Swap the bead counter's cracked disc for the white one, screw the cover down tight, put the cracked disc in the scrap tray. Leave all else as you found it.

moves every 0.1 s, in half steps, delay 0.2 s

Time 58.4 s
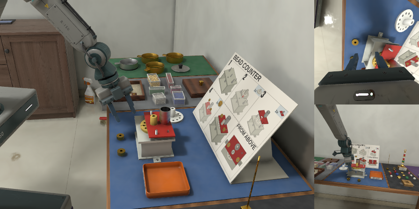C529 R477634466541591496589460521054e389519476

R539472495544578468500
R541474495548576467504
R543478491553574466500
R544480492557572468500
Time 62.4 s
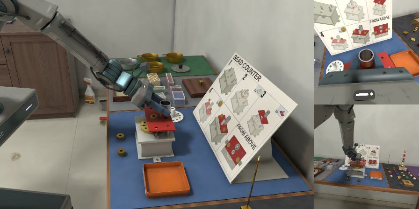C529 R512624461583556492490500401036e399531450

R441462569500494500500
R429478585
R427490590501496499500
R427506590501494499500
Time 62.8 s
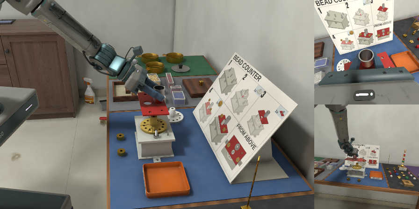C529 R503615472583556494493500400036e390523457

R430522584
R436548576500494500500
R445570568499494499500
R461590549500494497500
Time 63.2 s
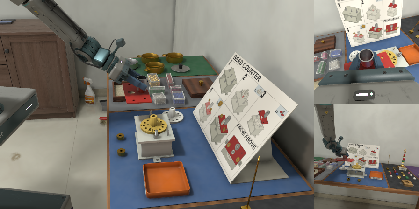C529 R487618491584555497496501400036e388520462

R473602535501494499500
R483604520501494499500
R489596512501494499500
R495574507
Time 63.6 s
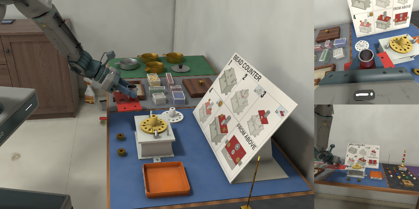C529 R481635499584554501500501400036e404533458

R497550503
R499524501
hold
hold
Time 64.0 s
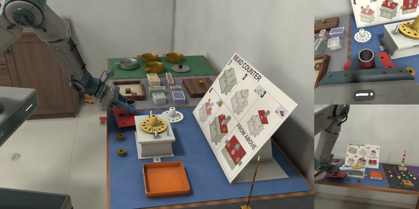C529 R480649500585553503502502400036e412543456

hold
hold
R500510497
R500520497
R500522500
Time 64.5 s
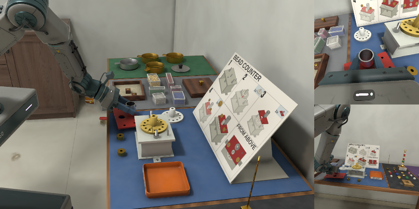C529 R480650500585553503502502400036e413543456

R500514500500500500526
R500506500
hold
hold
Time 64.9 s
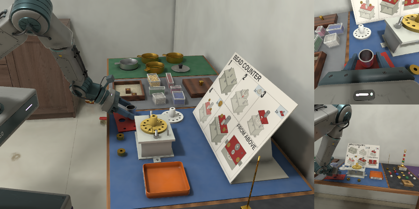C529 R480653500585553503502502400062e415546455

R499500501
Re500496508
hold
hold
R493490498
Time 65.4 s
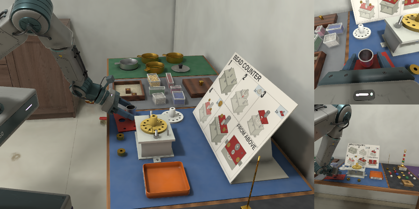C529 R480653500585553503502502400062e415546456

R486478499
R475460499
R472448496500500500497
R486436475499504501500
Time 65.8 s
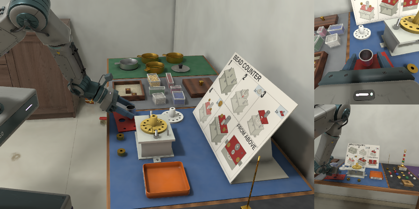C529 R476648500585553503502502400061e412542456

R509428457499506501500
R526424442499506501500
R532424437500506503495
R536428433500508503500
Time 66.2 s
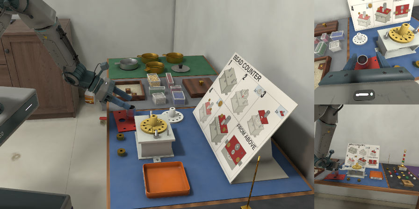C529 R478635492584554500499501400059e399529456

R539438430501508501497
R544462420500508500500
R547488412499508501500
R547510415500508503500
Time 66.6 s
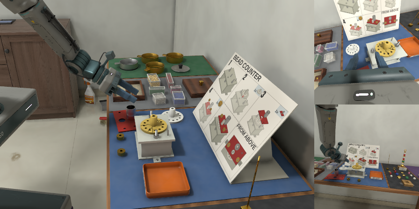C529 R485623478583555495494501400051e388522454

R541516426500508503497
R528516445500506500500
R519510464
R508504482
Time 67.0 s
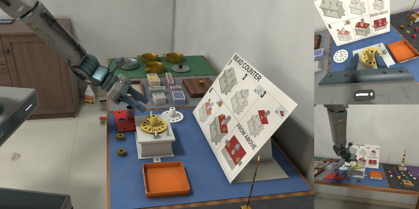C529 R494626463582556491489501401048e391526448

R503500495
hold
hold
hold
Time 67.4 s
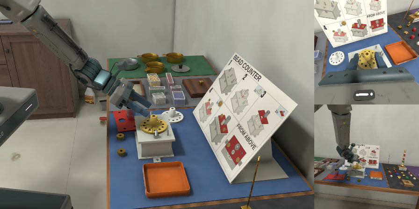C529 R495626461582556491488501401048e391527447

R504508499
R511518498
R520530495
R526536496
R524538497
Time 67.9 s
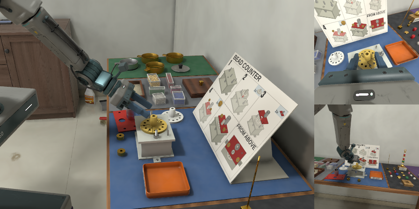C529 R497629460582556491488501401048e394530445

R521530497500502500500
R514520498
R510512499
hold
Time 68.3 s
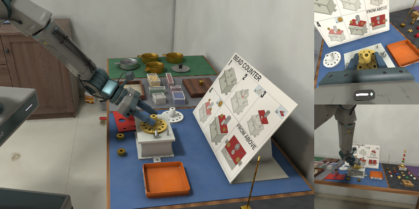C529 R501635460582556490488501401048e400536443

hold
hold
R500500500500500500464
R500500500
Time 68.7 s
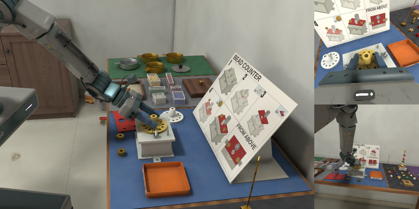C529 R502636459582556490488501401048e401537443

hold
hold
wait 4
R500484500
R500470500
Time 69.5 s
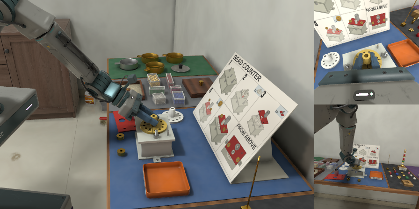C529 R502637460582556490488501401022e401537443

R500454497
R502450487
R508454455500502500500
R515464422500504500500
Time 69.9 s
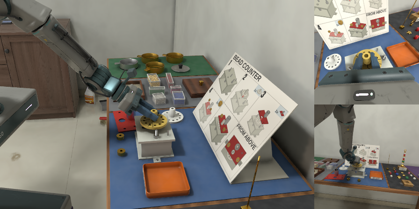C529 R502629459582556490488501401022e396532445

R521480395500506500500
R523490385500506500500e492514461
R523502382500506500500e498526456
R523512385500506500500
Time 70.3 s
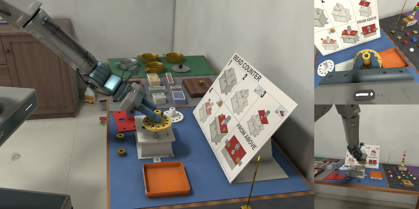C529 R506624437582556487484501401022e393532440

R521536392499506499500
R518556406499506499500
R514578431500508500500
R508586458
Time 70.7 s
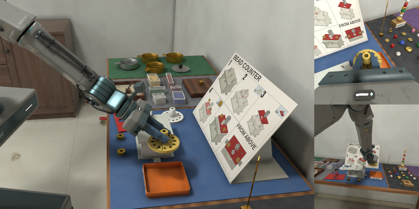C529 R510630418581556484480500402022e394541429

R502574482500504500500
R500550492
R500524500500502497500
hold
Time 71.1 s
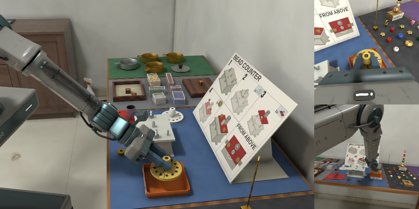C529 R511645412581556481477501403022e398552421

R499500501500500500500
hold
R500498500
hold
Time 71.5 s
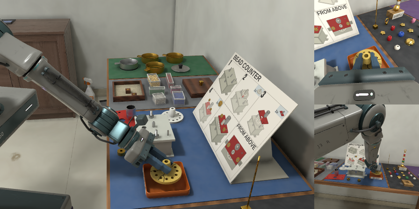C529 R511646412581556481477501403022e399553421

R500508500
R500520500
R500530500
R500538500e513524494
R499534501e512522495
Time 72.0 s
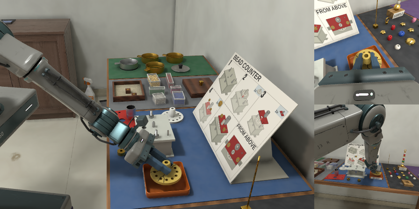C529 R511649412581556481477501403022e399556420

R500524500e507516496
R500512500500500500526e503510497
R500502500e501504499
hold
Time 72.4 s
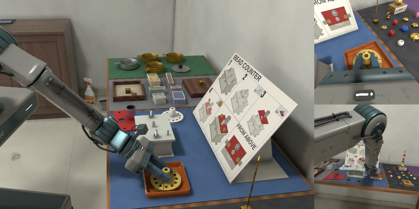C529 R511654412581556481477501403025e401560419

hold
hold
hold
R491488502
R484476503
